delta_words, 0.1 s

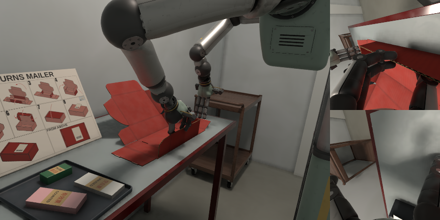R 254 332 1288, 28 88 39, -50 48 -72, 126, tips 0 -102 125, 23 98 134, 0 101 130, -23 101 129. L 96 334 952, 41 69 60, -53 71 -46, 46, tips 0 78 144, 23 12 129, 0 14 133, -23 -74 147. Base. Camera 407, 2 28 96, 100 -6 0

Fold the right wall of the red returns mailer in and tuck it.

R left 6 up 2 near 7 tipnear 1 tipleft 1t500500500i500514485m500508493r500506495 L right 3 down 9 near 1 tipaway 2 tipright 2 open 3t500503499i500499500m500500500 B500500500
